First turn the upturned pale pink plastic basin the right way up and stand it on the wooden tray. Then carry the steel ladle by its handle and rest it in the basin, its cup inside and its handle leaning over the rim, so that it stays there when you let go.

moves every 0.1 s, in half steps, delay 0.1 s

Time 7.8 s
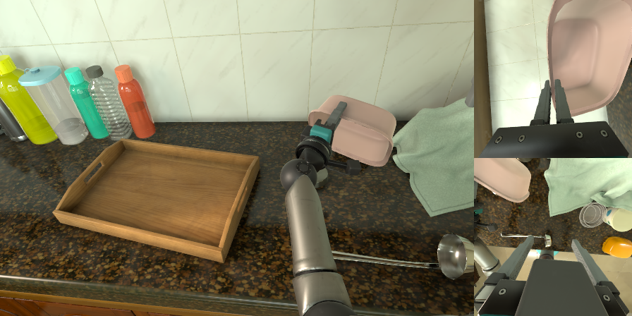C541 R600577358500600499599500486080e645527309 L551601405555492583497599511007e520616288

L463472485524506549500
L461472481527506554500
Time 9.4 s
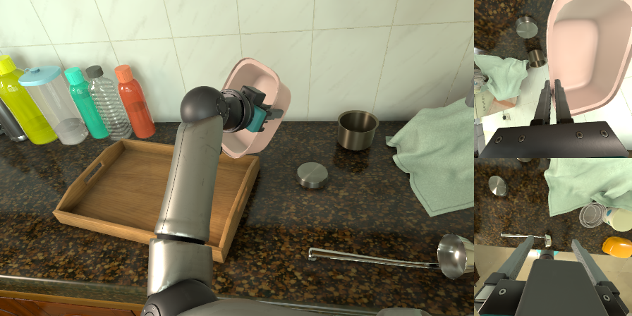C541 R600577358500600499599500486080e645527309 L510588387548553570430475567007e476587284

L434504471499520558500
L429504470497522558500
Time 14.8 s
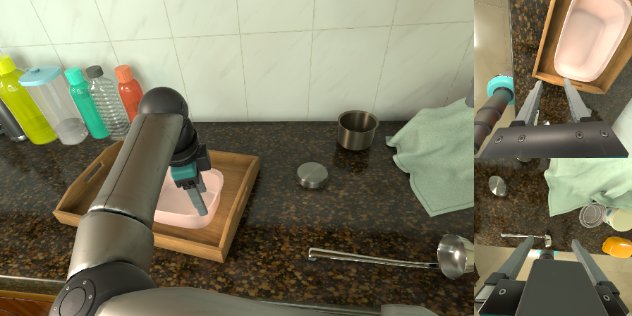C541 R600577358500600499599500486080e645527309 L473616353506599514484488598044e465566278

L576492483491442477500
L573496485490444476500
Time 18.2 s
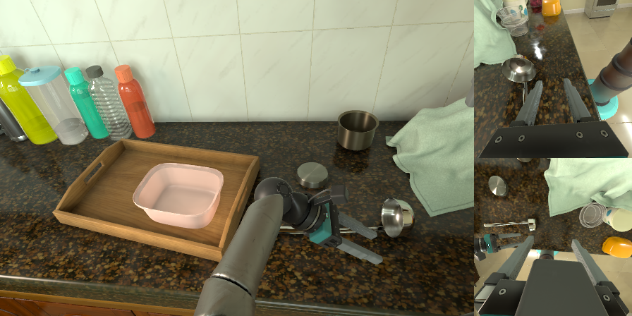C541 R600577358500600499599500486080e645527309 L554638335581557488486500401044e483599278

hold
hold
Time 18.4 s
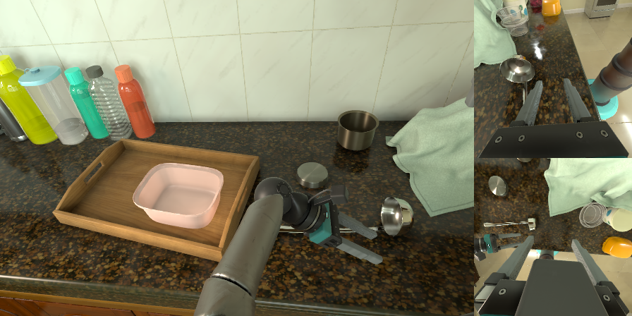C541 R600577358500600499599500486080e645527309 L554638335581557488486500401044e483599278

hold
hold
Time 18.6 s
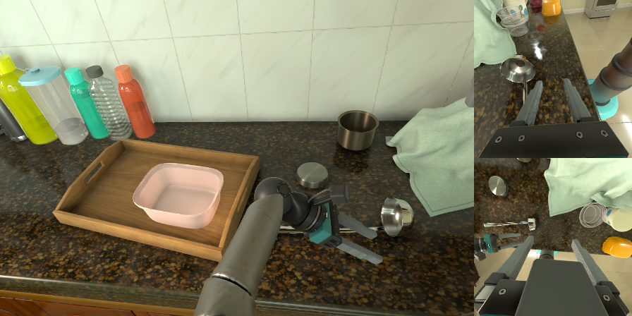C541 R600577358500600499599500486080e645527309 L554638335581557488486500401044e483599278

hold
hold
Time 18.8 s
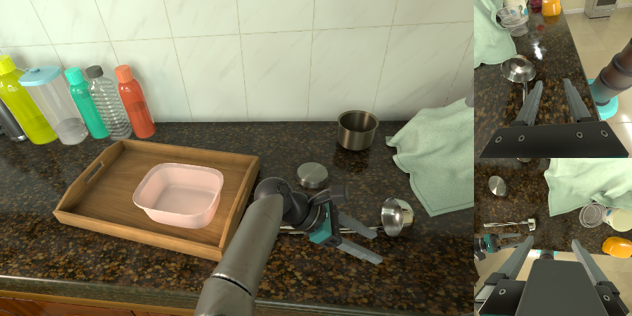C541 R600577358500600499599500486080e645527309 L554638335581557488486500401044e483599278

L489502513500496500500
L474504527500494500500
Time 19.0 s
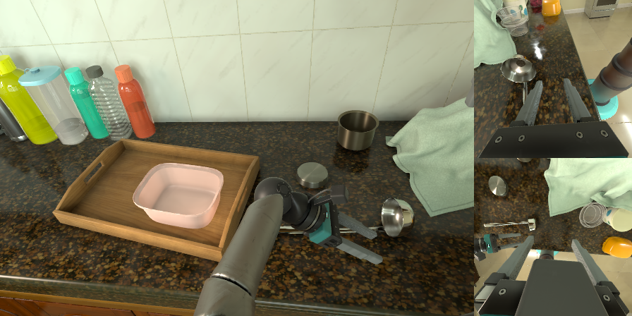C541 R600577358500600499599500486080e645527309 L554638335581557489486500401044e483599278

L462506541500492500500
L453508551500490500500
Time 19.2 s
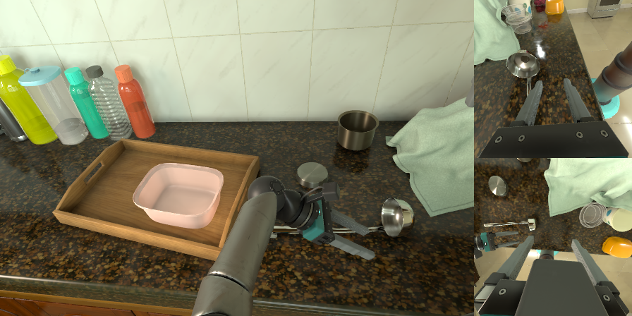C541 R600577358500600499599500486080e645527309 L550638339581557491489500401044e483599279

L451508554500488500500
L451508554500488500500
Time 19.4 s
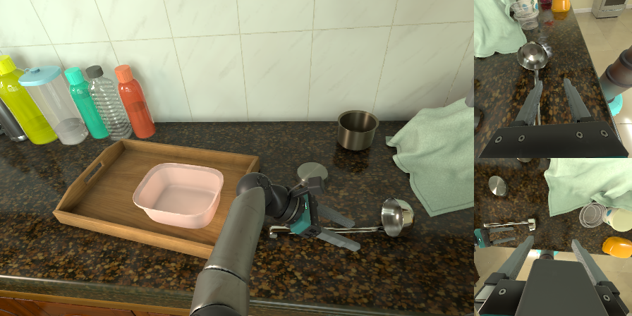C541 R600577358500600500599500486080e645527309 L545639345582557494493500400044e483598281

L457512546500492500500
L469518534501494502492
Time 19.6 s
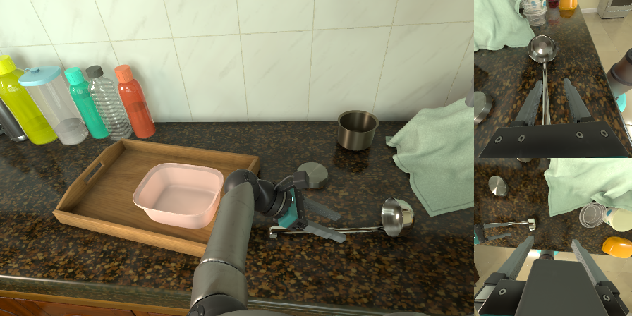C541 R600577358500600500599500486080e645527309 L539640351582557498497500400044e485598284

L483526519
L494532506501498502489
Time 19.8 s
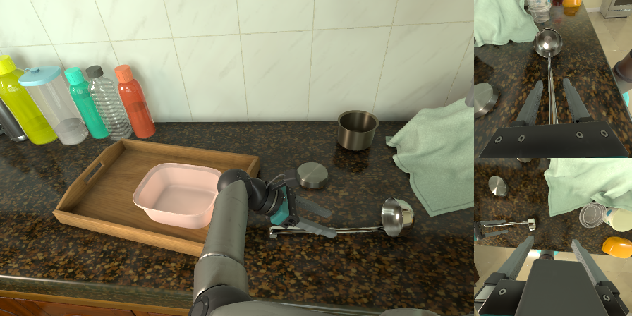C541 R600577358500600500599500486080e645527309 L537642354582557499499500400038e486598287

L498530501
L500524500498500501482
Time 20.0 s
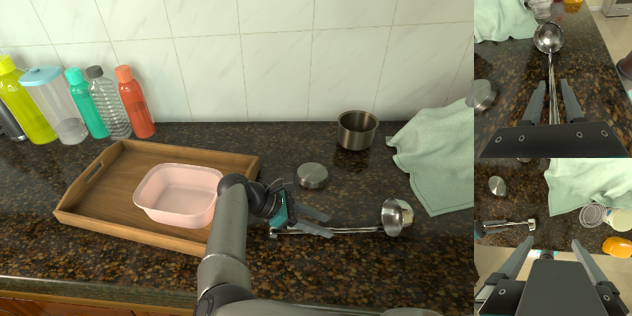C541 R600577358500600500599500486080e645527309 L536646354582557500499500400031e487598288

L500516500
L500510500
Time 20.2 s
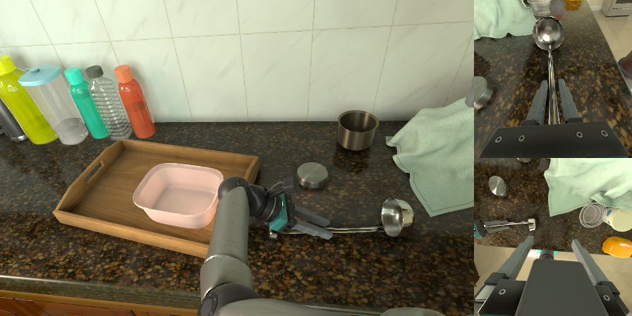C541 R600577358500600500599500486080e645527309 L536648354582557499499500400022e488599288

L500506500
hold
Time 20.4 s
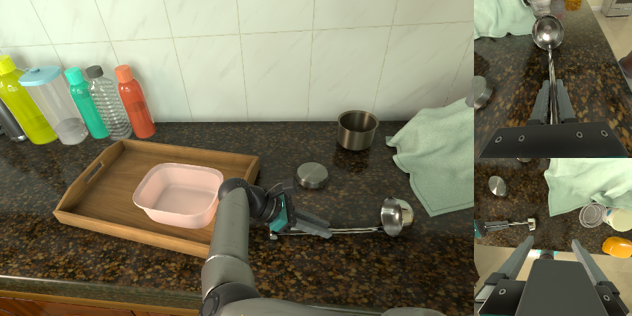C541 R600577358500600500599500486080e645527309 L536648354582557499499500400015e489599289

hold
L499504498500500500493
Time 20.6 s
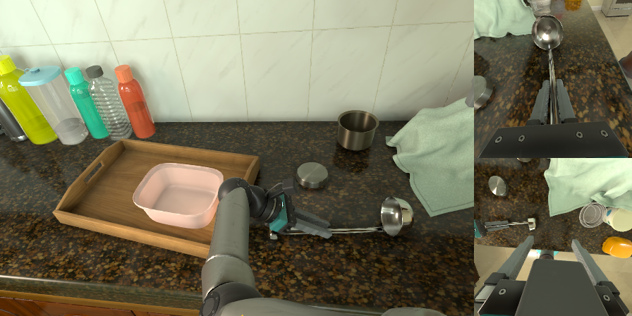C541 R600577358500600500599500486080e645527309 L536648354582557499499500400015e489599289

L499504498500500500493
L499504498498500501493
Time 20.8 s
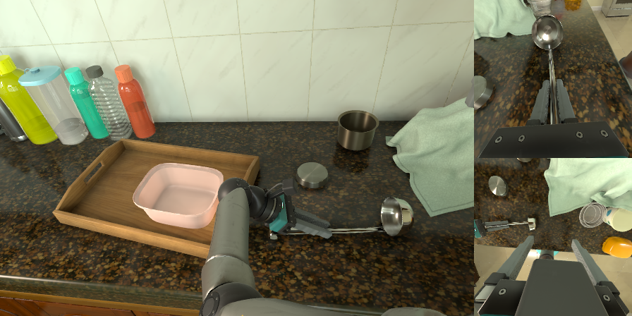C541 R600577358500600499599500486080e645527309 L536648354582557500499500400014e489599289

hold
hold
L499504498501500502500
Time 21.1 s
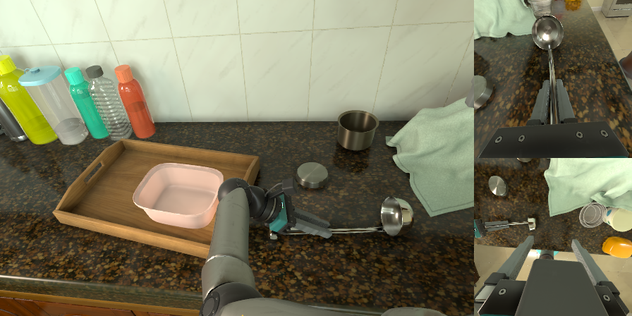C541 R600577358500600499599500486080e645527309 L536648354582557499500500400014e489599289

L499502498
L499494498
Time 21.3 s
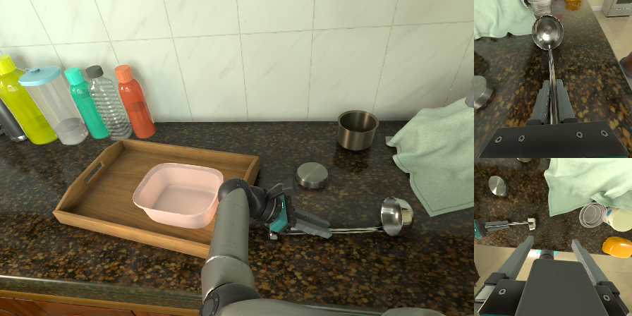C541 R600577358500600499599500486080e645527309 L536648354582557500500500400014e489600288

L499482498
L498464501
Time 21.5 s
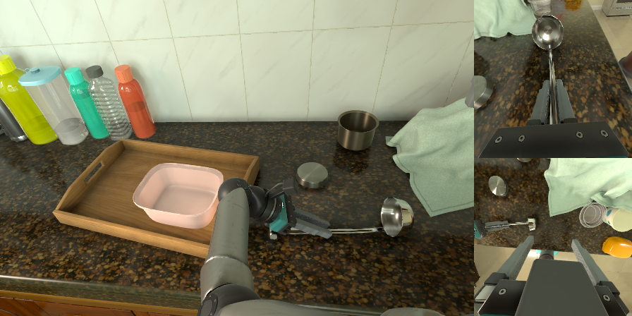C541 R600578358500600499599500486080e645527309 L536648354582557500500500400014e488599288

L496452500
L491440501
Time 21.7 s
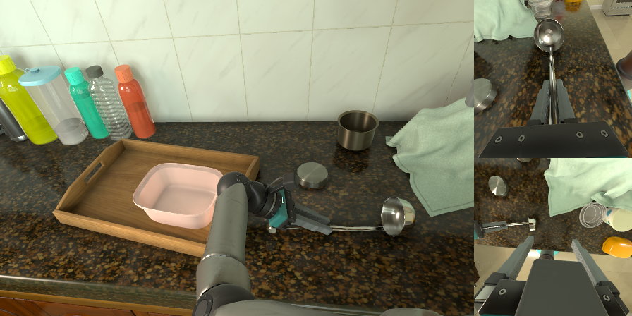C541 R600577358500600499599500486080e645527309 L536643354581558500500500400014e487598288

L484434500
L486442499
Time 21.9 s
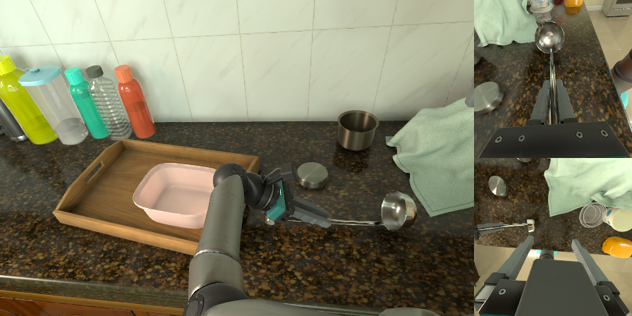C541 R600577358500600499599500486080e645527309 L535639354581558500500500400014e485596287

L489456502
L496476500
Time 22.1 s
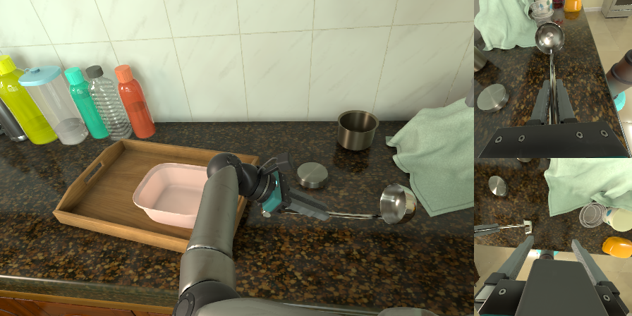C541 R600577358500600499599500486080e645527309 L533632354581558500500500400014e482594287

hold
hold
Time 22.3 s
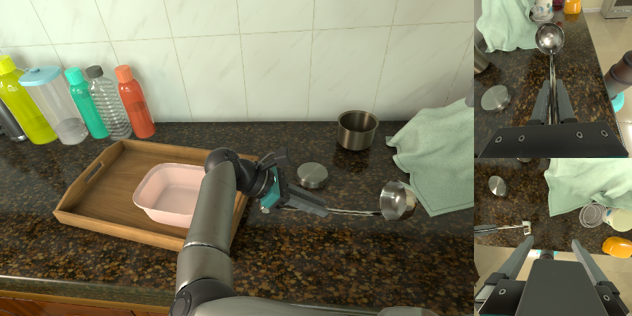C541 R600577358500600499599500486080e645527309 L532629354582558500499500400014e482593287

hold
L491492501499498503500
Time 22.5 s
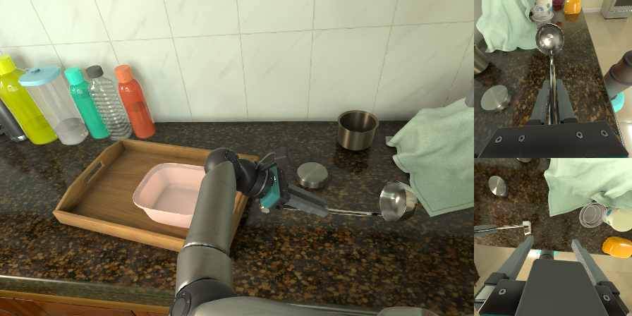C541 R600577358500600499599500486080e645527309 L532629354582558500499500400014e481593287

L479484500501498509500
L462472502501496518500
